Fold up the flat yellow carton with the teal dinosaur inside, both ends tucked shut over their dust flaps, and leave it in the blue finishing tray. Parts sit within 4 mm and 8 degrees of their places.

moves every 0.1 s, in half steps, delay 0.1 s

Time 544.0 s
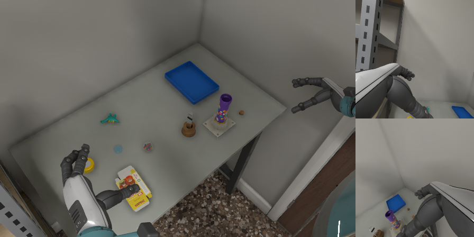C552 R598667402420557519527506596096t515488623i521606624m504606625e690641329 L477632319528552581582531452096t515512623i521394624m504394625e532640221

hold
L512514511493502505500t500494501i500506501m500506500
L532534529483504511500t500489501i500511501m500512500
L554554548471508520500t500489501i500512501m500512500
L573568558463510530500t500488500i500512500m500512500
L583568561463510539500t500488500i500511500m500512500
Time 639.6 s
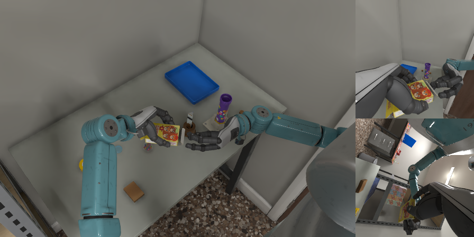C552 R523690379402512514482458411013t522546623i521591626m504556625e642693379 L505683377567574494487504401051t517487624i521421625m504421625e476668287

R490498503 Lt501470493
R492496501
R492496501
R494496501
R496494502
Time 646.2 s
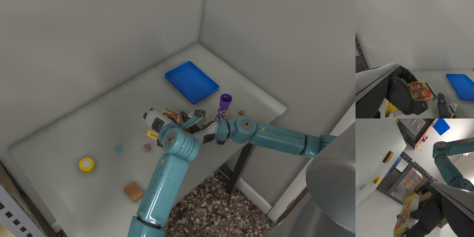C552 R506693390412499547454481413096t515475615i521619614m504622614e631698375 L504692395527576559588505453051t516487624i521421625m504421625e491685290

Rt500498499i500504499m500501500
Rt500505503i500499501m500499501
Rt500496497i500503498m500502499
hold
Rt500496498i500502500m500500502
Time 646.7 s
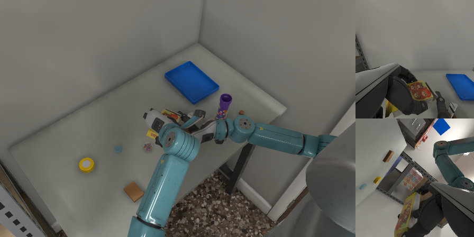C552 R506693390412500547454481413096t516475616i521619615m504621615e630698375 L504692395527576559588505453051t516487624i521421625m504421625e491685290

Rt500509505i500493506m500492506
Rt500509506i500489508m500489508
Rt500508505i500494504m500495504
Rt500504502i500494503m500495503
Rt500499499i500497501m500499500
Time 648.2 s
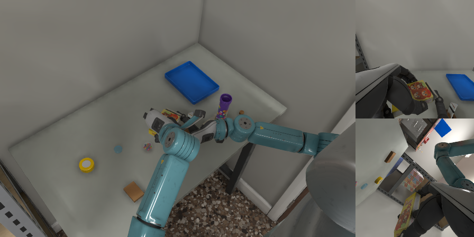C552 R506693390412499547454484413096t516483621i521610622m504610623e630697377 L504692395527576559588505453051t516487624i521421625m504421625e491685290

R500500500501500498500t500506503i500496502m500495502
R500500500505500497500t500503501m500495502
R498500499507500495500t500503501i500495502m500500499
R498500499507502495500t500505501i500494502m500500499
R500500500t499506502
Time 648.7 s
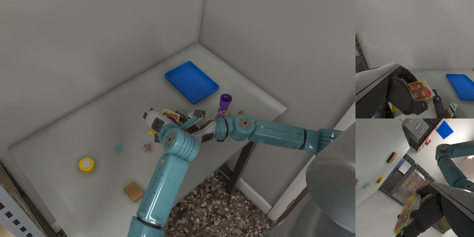C552 R506693390412500547453488412096t516487623i521606624m504606625e630695379 L504692395527576559588505453051t516487624i521421625m504421625e491685290

Rt499506502i500495502
Rt499510503i500491502m500494501
hold
Rt501511503
Rt502509502i500494501
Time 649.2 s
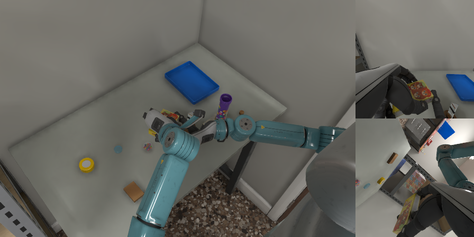C552 R506693389412500548453489413096t514488623i521603625m504601625e631694381 L504692395527576559588505453051t516487624i521421625m504421625e491685290

Ri500495501
Rt502507502i500496501m500501500
Rt501508502i499495501
Rt501506502i499496501
Rt501508502
R499500504500498500500t501509502i500495501m500499500
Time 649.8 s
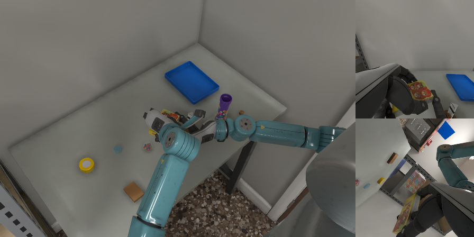C552 R506693389412500548453489413096t515489623i521603625m504601625e631694381 L504692395527576559588505453051t516487624i521421625m504421625e491685290

R499500507
R499500507500498500500
Rt501509502i500494501
Rt501510503i500493502
Lt499470494
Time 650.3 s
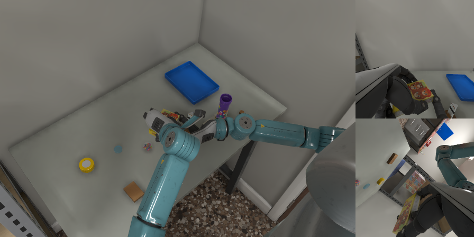C552 R506693389411500546454489412096t515490623i521603625m504600625e631694381 L504692395527576559588505453051t517487624i521421625m504421625e491685290

hold
Rt501509502i500495501
hold
hold
R502500504
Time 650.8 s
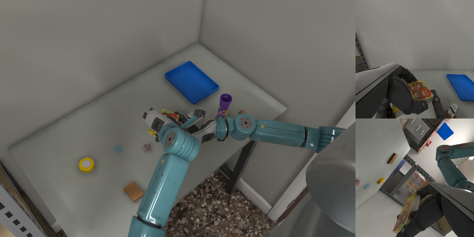C552 R506693389411501546454489412096t515490624i521604625m504600625e631694381 L504692395527576559588505454051t516487624i521421625m504421625e491685290

R505500504500498500500
R506500502t501509503i499493502
R507500501500496500500
hold
hold
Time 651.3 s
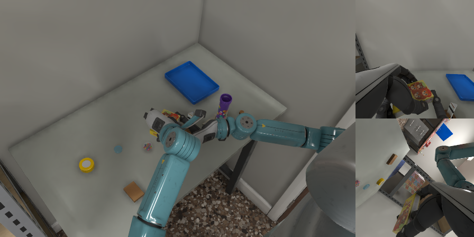C552 R507693389411501545455489411096t516491624i521603625m504600625e632694381 L505692395527576559588505454051t516488624i521421625m504422625e492685290

hold
Rt500504501i500495501
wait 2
Lt501484498i500510499m500506499
Lt499500500i499500500m500501500
Lt500501500i500499500m500499500
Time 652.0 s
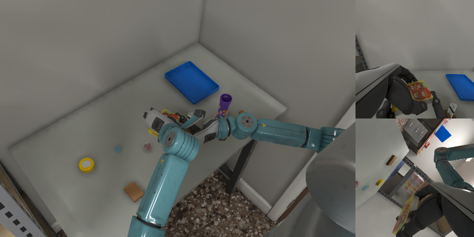C552 R508693389410501544456489411094t516492624i521601626m504600625e632694380 L504691395527576559588505453052t514488624i521421625m504420625e491684290

Lt500501500i500499500m500499500
Lt500502500i500499500m500498500
Rt500507501i500499500 Lt500503500i500498500m500499500
R499500502 Lt500506500i500494500m500495500
Lt501504500i500494500m500495499
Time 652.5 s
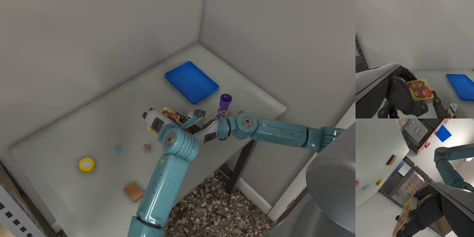C552 R508693389410501544456489411091t516494625i521598626m504600625e632694380 L504692395527576559588505453060t514491624i521416625m504416626e491684290

Rt500508502i500497500m500498500 Lt501502500i500496500m500495499
Rt500509502i500496500 Lt501500500i500501500m500499500
Ri500497500m500498500 L500500500493500502500t500499500i500502500m500502500
Ri500497500 L499498502481502505500
Rt499503500i500500499 L499496502471502508500
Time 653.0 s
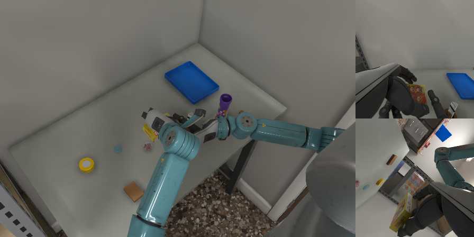C552 R507693389410501544456489411079t516501626i521592628m504599625e632694380 L504692394526579556588504453066t515494624i521413625m504412625e491684291

Rt499501500 L502496501467502507500
Rt499496498i501509497m500495500 L500498500467502507500
Ri501504497 L500496500468502508500
Rt500497498i500502497m500495500 L500496500467502509500
Rt500498499i500501498m500499500 L502498501465502508500
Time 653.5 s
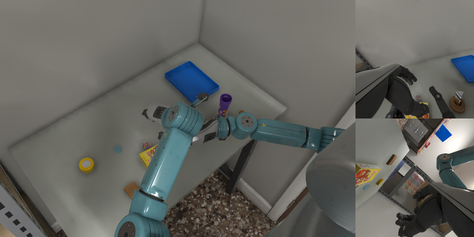C552 R507693389410501544456489411079t515500625i521593627m504594625e632694380 L504692394521593530587496451065t515493624i521414625m504413625e492675302

Rt500505500i500506500m500497500 L500498503468502508500
Rt500501500i500501500m499500500 L500500500481502505500
Rt500505501i500495500m500499500 L500500500
Rt500507501i500491500m500498500
Rt500509501i500494500m500497500
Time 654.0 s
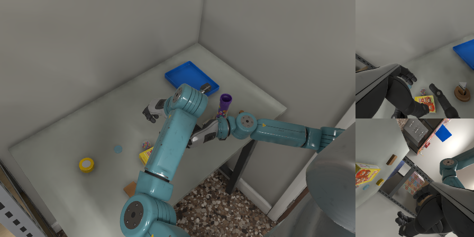C552 R507693389410501544456489411074t515503625i521592626m504592625e632694380 L504692393517598512587491451065t515493624i521414625m504413625e495667310

R507500498t500492499i500507499m500505500 L500500500500500500500t500504500i500496500m500496500
R527500486t500484499i500511500m500512500
R551498481t500479497i500518497m500517499
R573488494t500484495i500515495m500515497
R586480517499502502500i500510496 L501506498500502500500
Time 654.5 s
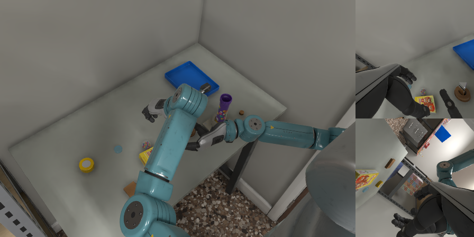C552 R515692387410501545456489411096t515490624i521604625m504605625e638694380 L504691393517598512587491451072t515497624i521410625m504410625e495667310

R589476535 L498522493496510502500
R588472544499502502500 L496538486493518505500
R585472547 L495554481492526507500
R579474545502504501500 L495566478492530507500
R564478538 L496570476491532505500
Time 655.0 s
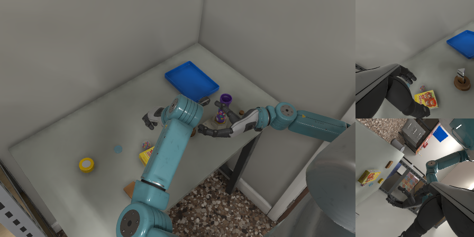C552 R539685397411501546454488412096t515483620i521611622m504611623e659688377 L503701390515599504579491439072t515497624i521410625m504409625e493671306

R544484528 L496570476489532507500
R522492515499502502500 L495566478489532507500
R506498505 L495562478491528505500
R500500500 L496550482493522505500e488508480
L497538488495516503500
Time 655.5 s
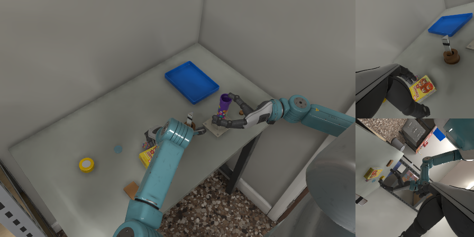C552 R547683402412500547453488413096t515483620i521611622m504611623e666684374 L502719383509599492559488420072t515497624i521410625m504409625e490677298

L498526493
L500522497500504500500
L500518500
L501516498500500500500
L506510489
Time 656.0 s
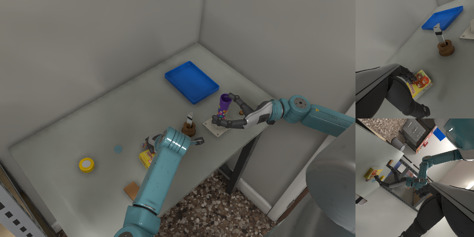C552 R547683402412500547453487413096t515483620i521611622m504611622e666685374 L501725382507599490554488417072t515497624i521410625m504409625e490678296

L511502483
L513502480
L513502480
L513502480
L510500485
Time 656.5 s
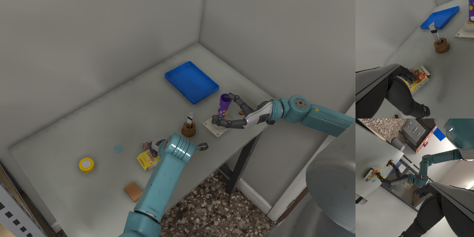C552 R547683402412500547453487413096t515483620i521611622m504611622e666685374 L504726377506599491555489417073t515497624i521410625m504409625e489681293

L500492503
L491486521m500501501
L487486533
L485494532
L492498519
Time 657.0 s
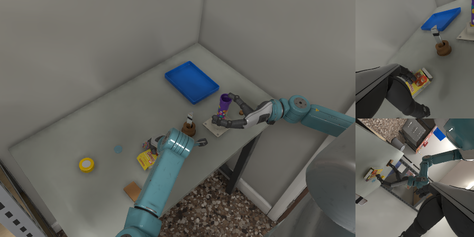C552 R547683402412500548453487413096t515483620i521611622m504611623e666685374 L503724381507599490555488417073t515497624i521410625m504409626e490679295

Lm500500499
hold
L500500500
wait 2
L481500485
L464502469
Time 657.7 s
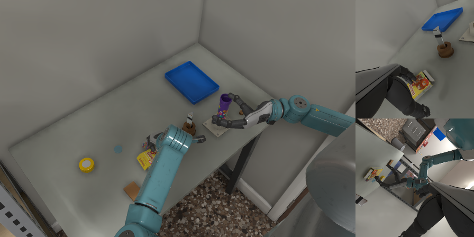C552 R547683402412500547453487413096t515483620i521611622m504611622e666685374 L502724382507599490555488417073t515497624i521410625m504410625e490678297

L450502457
L445502454e461496449
L446504455
L456506462
L473514476
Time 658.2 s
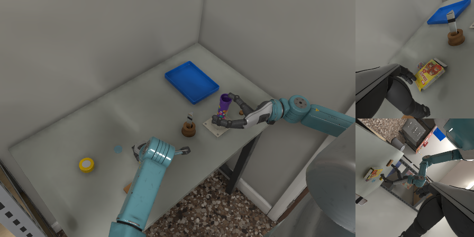C552 R547683402412500547453487413096t515483620i521611622m504611622e666684374 L490724372507599490555488417073t515497624i521410625m504410625e482678285

L486520489
L494526495
L498526499
L508518503
L517506508
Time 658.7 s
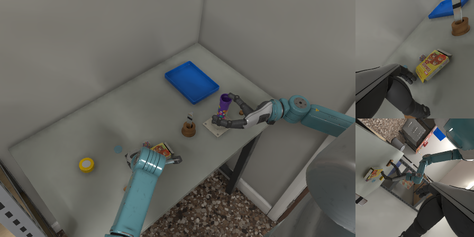C552 R547683402412500548453487413096t515483620i521611622m504611622e666685374 L486729368507599490555488417073t515497624i521410625m504410625e481680281

L521500512
L523498513
L523500513
L521496509
L512478504
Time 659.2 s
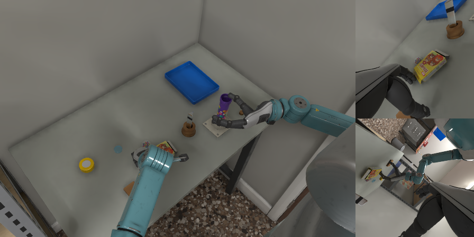C552 R547683402412500548453487413096t515483620i521611622m504611623e666684374 L491730371507599490555488417073t515497624i521410625m504410625e484681284

L502460504502500497500
L506466515512500489500
L515484530521498481500
L520498536523498477500e505510494
L521500537524498476500
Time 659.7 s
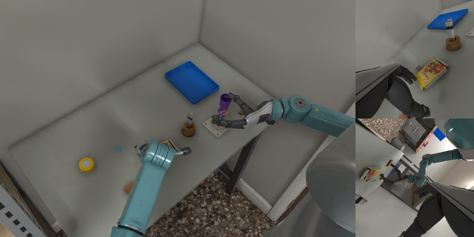C552 R547683402412500547453487413096t515483620i521611622m504611623e666684374 L494724375514599498554491417073t515497624i521410625m504410625e484681284

L521502537524498476500
L521502537526498477500
L521502537526498477500
L521504537524498476500
L519504533522498479500
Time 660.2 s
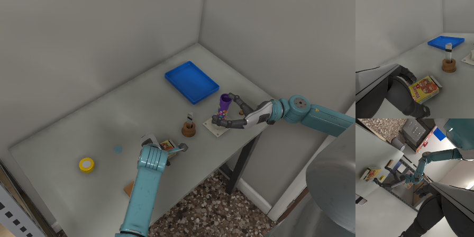C552 R547683402412500548453487413096t515483620i521611622m504611622e666684374 L501724386535591520554498416073t515497624i521410625m504410625e487685283

L514502527518498484500
L509500515510500490500
hold
hold
L500500500
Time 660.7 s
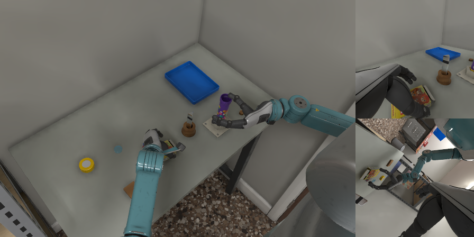C552 R547683402412500547453487413096t515483620i521611622m504611622e666684374 L505724392546583531555501416073t515497624i521410625m504410625e491688284

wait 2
L503512502500498500500
L506524505500496500500
L508526503500496500500
L504522501
L500518500
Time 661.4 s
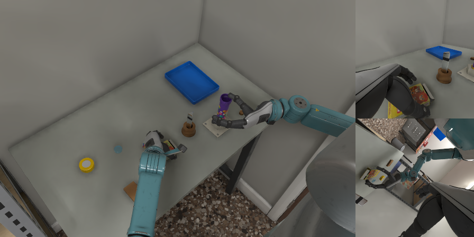C552 R547683402412500548453487413096t515483620i521611622m504611622e666685374 L506728393545583532556501417073t515497624i521410625m504410625e493689284

L497516500
L500510500
hold
hold
Lt500494500i500505500m500506501
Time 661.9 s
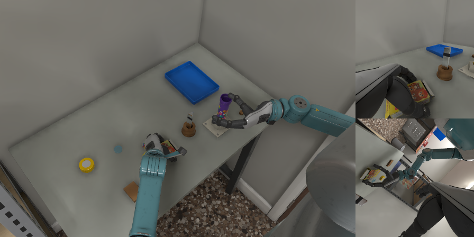C552 R547683402412500547453487413096t515483620i521611622m504611622e666684374 L506731393545583533557502418073t515497624i521410625m504409625e494690284

Lt500489500i500511500m500512501
Lt500488500i500512500m500512500
L500502500500500500500t500489500i500510500m500511500
Lt500497500i500501500m500500499
Lt501492499i500503499m500500499
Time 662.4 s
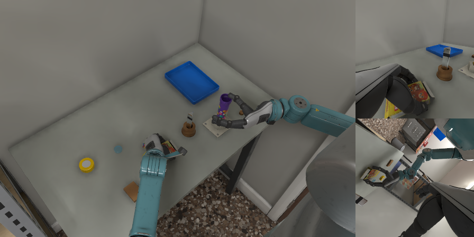C552 R547683402412500548453487413096t515483620i521611622m504611623e666685374 L506731393545583533557502418054t515489625i521420626m504420626e494690284

Lt501487498i499506499m500501499
Lt500488499m500503500
Lt500487499i499510500m500506500
hold
Li500510499
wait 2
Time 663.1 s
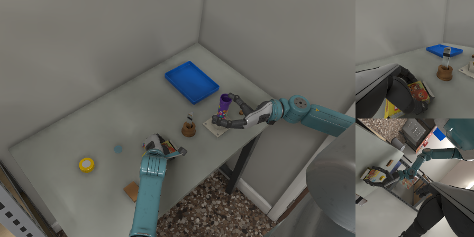C552 R547683402412500547453487413096t515483620i521611622m504611622e666685374 L506731393545583533557502418053t515487624i521420626m505419625e494690284

Rt500495497i500506496m500506496 L500480500t501478497i500514498m500507499
Rt501489494i500511492m500512492 L500456500t502471494i499519497m500510498
Rt500489494i500511492 L499434502500494500500t502470494
Rt497493495m500507495 L500428503500488500500t502469493i499520496m500511497e488488506
Rt499496497 L502428504500480500500
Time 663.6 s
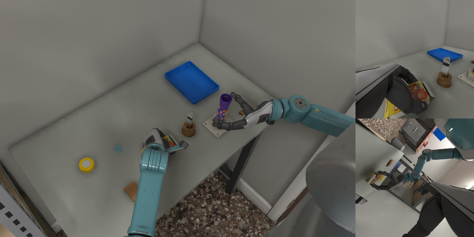C552 R547683402412500547453487413096t516472615i521621614m504622615e666685374 L506721393544583534559502419052t515486624i521420625m504420625e492689284

R498502499 L502430504500472500500m500511498
R488506483 L501430506500468500500
R475514467t501500500 L502430507502468501500
R463520450 L502432507502468501500
R453524440499500502500 L502436507500468500500
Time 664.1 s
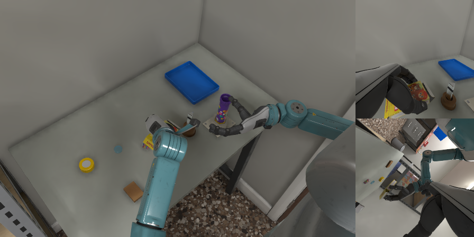C552 R543685397412500548453487413096t515470613i521623613m504624614e665686374 L505702395533583545578503438051t515486624i521421625m504420625e494688289

R446524436 L501444506499472502500
R439526441 L502456504499478502500e508482529
R429522461498498499500 L502476501
R424518483
R434514496 L500502500500500500500
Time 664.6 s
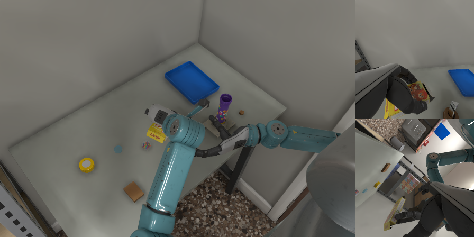C552 R526691383412500547453486413096t515470613i521623613m504624614e653692375 L505690396523583550589503454051t515486624i521421625m504420625e497684297

R452510500
R474504500
R492502501500500500500
hold
hold
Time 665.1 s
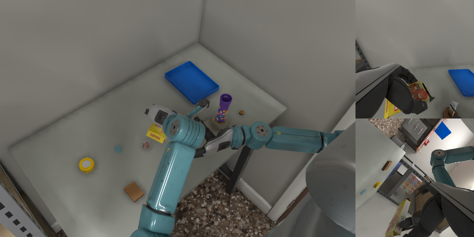C552 R518693383412500547453486413096t515470613i521623613m504624614e643694378 L505691396523583551589503454051t515486624i521421625m504420625e497684297

hold
R487500507t500505503i500496504m500495504
R472500516t500507504i500495503m500497501
R465502521499500502500t500502500i500498501m500499501
R467502519t500502501i500495502m500498500e462516487
R467500519500500503500t500513505i500488505m500494502e463514489
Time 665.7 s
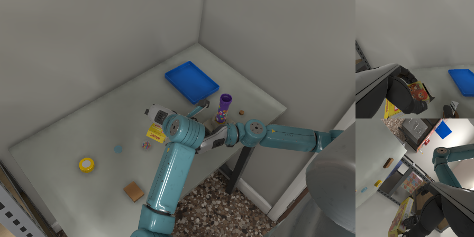C552 R513693386412500547453486413096t515475615i521619616m504620616e638695378 L505691396523583550589503454051t515486624i521421625m504420625e497684297

R469500516t501527510i499479507m500489503e465508495
R481500511t501530509i499479506m500489503e480502499
Rt500489495i500508497m500504499e494500501
Rt499486495i501511497m500506499
Rt500488496i500509498m500504500
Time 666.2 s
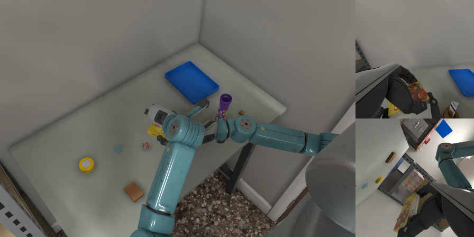C552 R507693389412498547454485413096t516495623i520602622m504611619e631697376 L505691396523583551589503454051t514486624i521421625m504420625e497684297

Rt500491496i500508497m500503500
Rt500492496i500506498m500503500
Rt500497499i500499502m500497503
Rt500507505i500490507m500490507
Rt500510506i500487507m500488507
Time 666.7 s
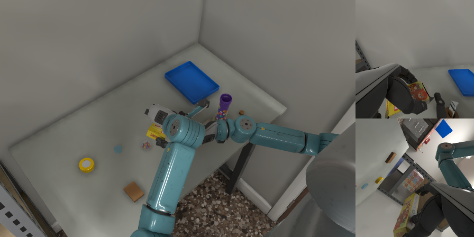C552 R507693389412499547454485413096t515476616i521616618m504618618e631697377 L505691396523583551589503454051t514486624i521421625m504420625e497684297

Rt500510505i500486505m500488504
Rt500509503i500491502m500487501
Rt500511503i500503499m500489501
Rt500510501m500494500
Rt500503500m500495500
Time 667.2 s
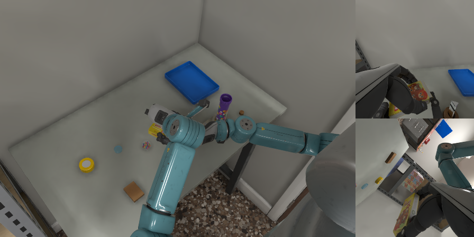C552 R507693389412499547454485413094t515491624i521603625m504598625e631697377 L505691396523583551589503454051t515486624i521421625m504420625e498684297

Rt500492498i500494502m500502500
Rt500496499i500490503m500501500
Rt500510503i500481503m500493500
Rm500491500
Rt500512503i500487501m500492500
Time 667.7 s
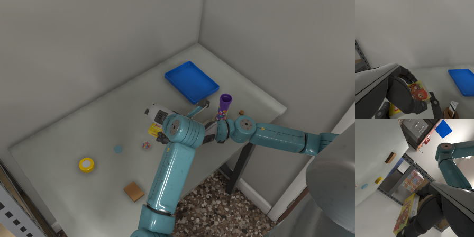C552 R507693389412499547454485413090t515492624i521600626m504595625e631697377 L505691396524583551589503454051t515486624i521420625m504420625e498684297

hold
hold
Rt502511502
hold
R500500500504500498500
R500500500505500497500
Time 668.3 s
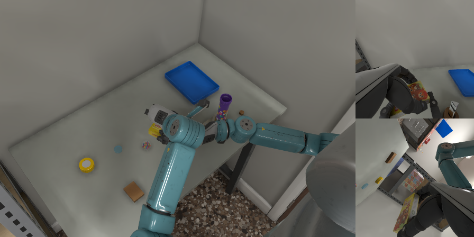C552 R507693389412499547453485413083t515494625i522598625m504587625e631697377 L505691396523583551589503454051t515486624i521420625m504420625e498684297

R500498500505500497500
R500498500505500497500
R498498499507498498500
hold
R500500500503500500500t499510502i499488501
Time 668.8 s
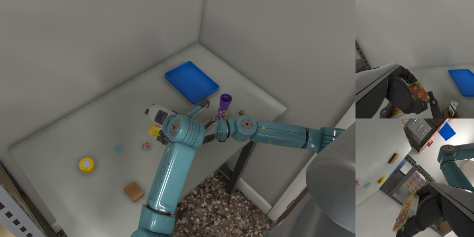C552 R507693389412498547453491412083t517494625i522598625m504587625e632694380 L505691396523583551589503454051t515486624i521420625m504420626e497684297

R500498500501500498500
hold
hold
R500500500 Lt500470493i500516498m500507499
Li500487500m500510500
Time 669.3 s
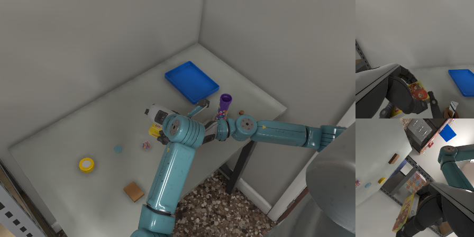C552 R507693389412499547453492412084t517493625i521597625m504587625e632693382 L505691396524583551589503454051t516486624i521420625m504420626e497684297

Rt498511502 Li499485499
Li499485498m500512499
Lt499477494i499488498m501517497
Lt498479495i500497500
Li501502501
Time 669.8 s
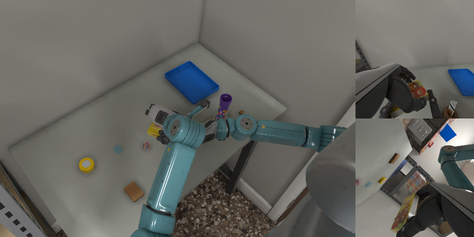C552 R507692389412499547453492412084t516493625i521597625m504587625e632694382 L506691396524583550589503454056t517480624i520403624m503415628e498684297

hold
hold
hold
R501500496500504500500
R501500496500506500500
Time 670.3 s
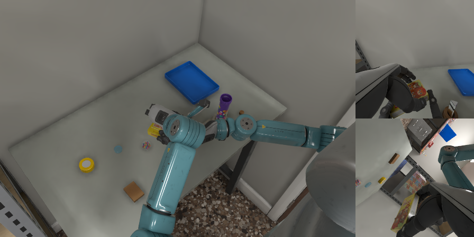C552 R507692389412499548453492412084t516493625i521597625m504587625e632694382 L506691396524583550589503454056t516480624i521404625m503415628e498684297

R501500496502508501500
R501502496501508498500
Rt498510502i500489501
R503500500500502500500
hold
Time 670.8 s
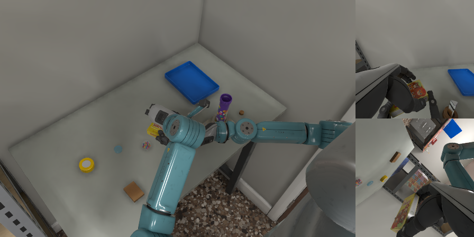C552 R507692389415499552448493415084t515493625i522597625m504587625e632691385 L506691396524583550589503454056t515480624i521404625m503415628e498684297

hold
R501502498
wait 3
R500500490 L496500492
R501500480500498500500 L496500482
R501500470500496500500 L494500472
